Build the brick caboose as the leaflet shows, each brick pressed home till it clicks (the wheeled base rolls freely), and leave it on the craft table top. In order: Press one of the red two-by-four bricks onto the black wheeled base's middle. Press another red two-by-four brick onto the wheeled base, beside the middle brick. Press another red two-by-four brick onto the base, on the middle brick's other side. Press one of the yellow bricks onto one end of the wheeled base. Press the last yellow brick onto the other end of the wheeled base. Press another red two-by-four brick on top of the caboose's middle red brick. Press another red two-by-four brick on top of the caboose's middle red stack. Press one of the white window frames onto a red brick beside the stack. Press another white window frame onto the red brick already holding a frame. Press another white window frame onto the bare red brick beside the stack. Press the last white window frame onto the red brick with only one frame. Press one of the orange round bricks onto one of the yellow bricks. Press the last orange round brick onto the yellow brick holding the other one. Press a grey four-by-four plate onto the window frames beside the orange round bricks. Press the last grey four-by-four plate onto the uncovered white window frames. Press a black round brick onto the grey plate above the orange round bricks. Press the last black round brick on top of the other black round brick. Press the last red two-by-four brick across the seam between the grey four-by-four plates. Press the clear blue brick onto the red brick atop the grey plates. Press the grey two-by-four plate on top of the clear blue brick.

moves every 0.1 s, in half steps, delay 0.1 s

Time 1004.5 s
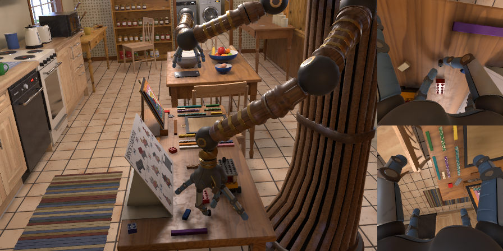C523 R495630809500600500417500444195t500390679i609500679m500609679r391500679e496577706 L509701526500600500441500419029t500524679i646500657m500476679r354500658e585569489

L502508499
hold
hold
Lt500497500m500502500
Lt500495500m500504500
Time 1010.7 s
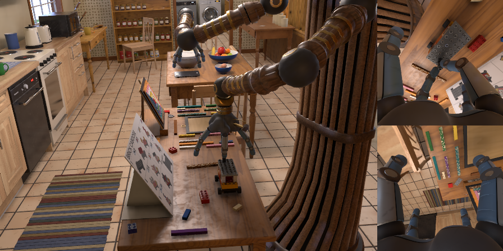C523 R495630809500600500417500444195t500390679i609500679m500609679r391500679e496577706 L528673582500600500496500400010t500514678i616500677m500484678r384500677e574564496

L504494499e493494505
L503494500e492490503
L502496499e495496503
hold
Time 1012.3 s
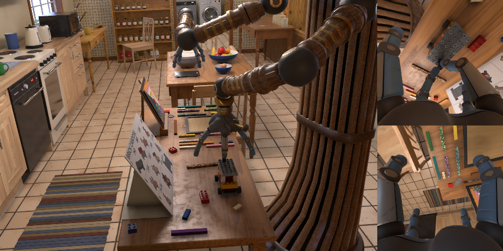C523 R495630809500600500417500444195t500390679i609500679m500609679r391500679e496577706 L528673582500600501496501400010t500514679i616500677m500484678r384500677e574563496

L502504499
L502508499
L503508498
L503506498
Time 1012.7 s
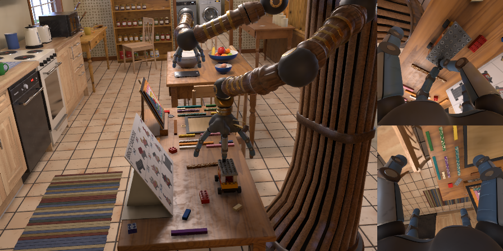C523 R495630809500600500417500444195t500390679i609500679m500609679r391500679e496577706 L528674583500600501496501400010t500514678i616500677m500484678r384500677e573564497

hold
hold
hold
L503502498
L503500498
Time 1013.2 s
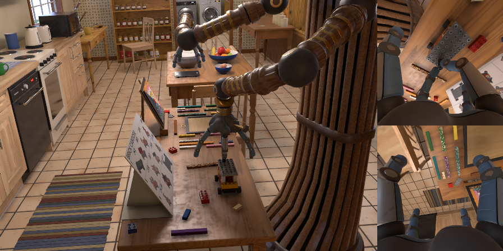C523 R495630809500600500417500444195t500390679i609500679m500609679r391500679e496577706 L528674583500600501496501400010t500514678i616500677m500484678r384500677e574564497

L502498496
hold
hold
hold
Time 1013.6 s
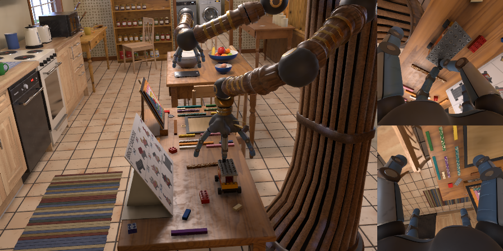C523 R495630809500600500417500444195t500390679i609500679m500609679r391500679e496577706 L528674582500600501496501400010t500514678i616500677m500484678r384500677e574564496

hold
L502500506
L502500513
L501498519
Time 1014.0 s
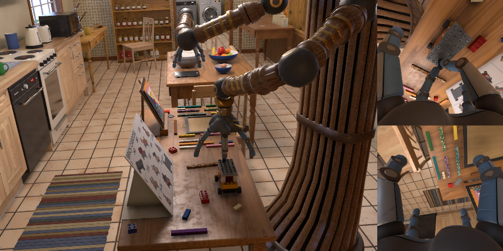C523 R495630809500600500417500444195t500390679i609500679m500609679r391500679e496577706 L528674583500600501496501400010t500514678i616500677m500484678r384500677e573564497

L500500524
L500500524
L502498520
L502500513
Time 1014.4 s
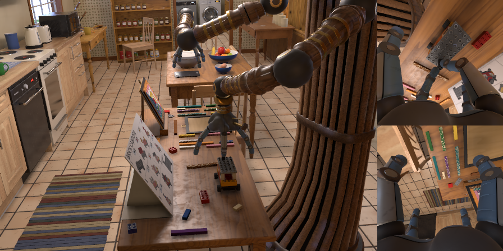C523 R495630809500600500417500444195t500390679i609500679m500609679r391500679e496577706 L528674588500600500496500400010t500514679i616500677m500484678r384500677e570566501

L502500506
hold
L503500500
hold
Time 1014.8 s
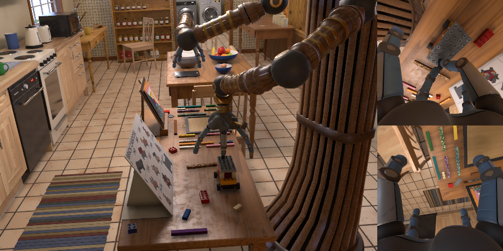C523 R495630809500600500417500444195t500390679i609500679m500609679r391500679e496577706 L528674590500600500496500400010t500514679i616500677m500484678r384500677e570566501

hold
hold
hold
hold
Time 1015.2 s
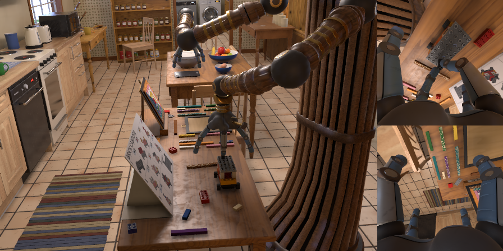C523 R495630809500600500417500444195t500390679i609500679m500609679r391500679e496577706 L528674590500600500496500400010t500514679i616500677m500484678r384500677e570566501

Lt500493496m500509495
Lt500498499m500503499
Lt500501500m500499500
Lt500502500m500499500
Lt500502500m500498500
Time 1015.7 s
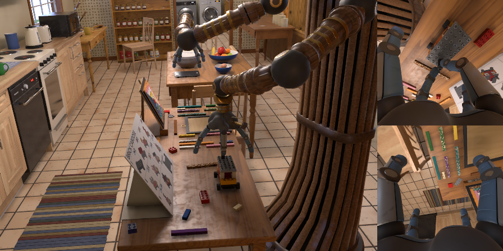C523 R495630809500600500417500444195t500390679i609500679m500609679r391500679e496577706 L528674590500600501496501400013t500515679i616500677m500483679r384500677e570566501

Lt500502500m500498500
Lt500504500m500496500
Lt500504500i505500497m500497500r494500497
Li517500491m500499500r483500491
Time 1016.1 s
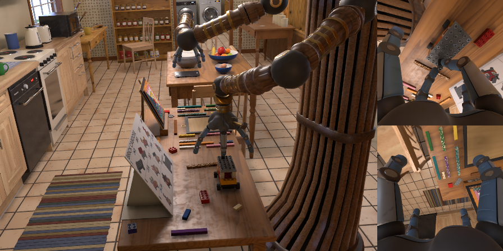C523 R495630809500600500417500444195t500390679i609500679m500609679r391500679e496577706 L528674590500600501496501400019t500518679i616500677m500480679r384500677e570566501

Lt500502500i517500490r480500488
L502496499i516500489r481500488
L502492499i508500493r487500490
L502486499i509500493r491500493
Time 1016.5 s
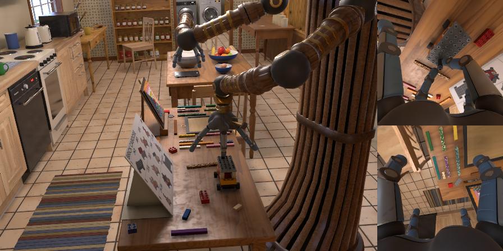C523 R495630809500600500417500444195t500390679i609500679m500609679r391500679e496577706 L528674590500600501496501400022t500521679i632500669m500479679r365500666e570566501

L504476499i509500493m500499500r493500495
L500466493t500503500m500496500
L481464467t500509500i506500495m500491500e503464483
L463468438500498500500t500514500i505500496m500486500
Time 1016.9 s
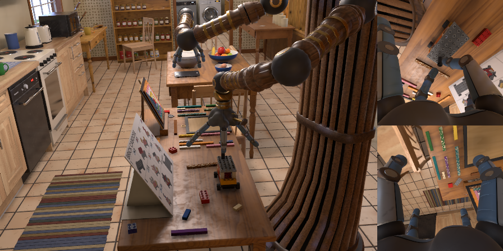C523 R495630809500600500417500444195t500390679i609500679m500609679r391500679e496577706 L527668589500600501496501400026t500523679i637500665m500477679r354500658e570561499

L454480420500496503500t500517500i505500496m500483500
L453494413499494506500t500518500i505500496m500481500
L457512411500492507500t500514500i505500496m500485500
L459526414501490509500t500508500i504500496e535504473
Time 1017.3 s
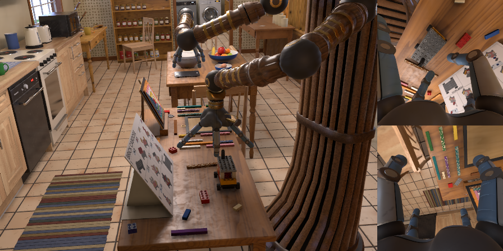C523 R495630809500600500417500444195t500390679i609500679m500609679r391500679e496577706 L517665571497600500500500400065t500543679i642500661m500459678r354500658e577558491

L461542420500490510500
L464556432498490511500i504500496
L474568452500490510500
L484572470499492508500i505500496
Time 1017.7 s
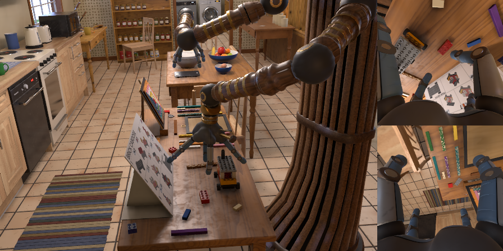C523 R495630809500600500417500444195t500390679i609500679m500609679r391500679e496577706 L509674556492600500506500400076t500548679i642500661m500452678r354500658e582561489

L494566485499494508500i505500496e502540513
L501552494497496507500
L502534499499496506500i501500499
L503518500
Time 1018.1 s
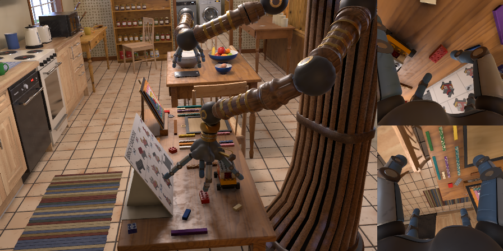C523 R495630809500600500417500444195t500390679i609500679m500609679r391500679e496577706 L506689552487599499511500401077t500548679i646500658m500452678r354500658e584571491

L503508500
hold
hold
hold
